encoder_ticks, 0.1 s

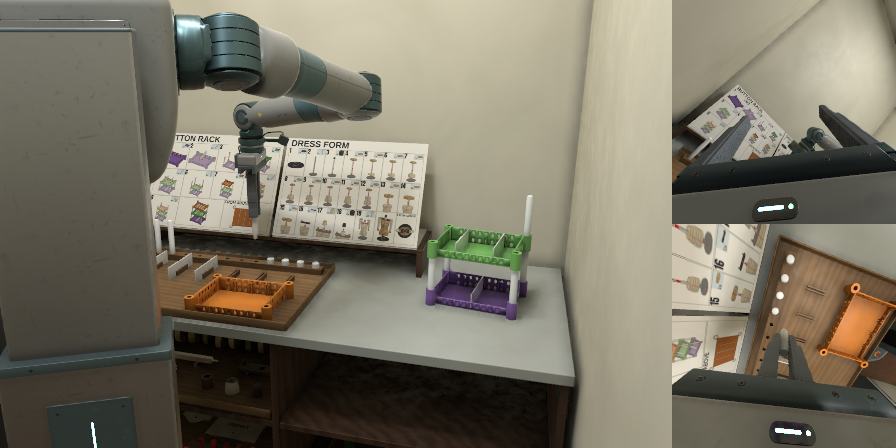R joints 70 50 -86 97 -105 80 -22, 604 -325 179, 1 0 -100, -94 34 -1, 15. L joints -8 21 -24 121 -17 9 92, 524 68 347, 74 -56 37, -57 -25 78, 128. Torso joints 831. Base. Camera -1023 -166 624, 93 -22 -28, -23 -97 0
2842,2616,1071,3150,856,2959,1794,15,1953,2286,1777,3430,1850,2150,3092,128,831,0,0,2048

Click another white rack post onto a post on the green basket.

2833,2723,1078,3227,868,2954,1765,0,1952,2285,1777,3430,1850,2149,3092,128,831,0,0,2048
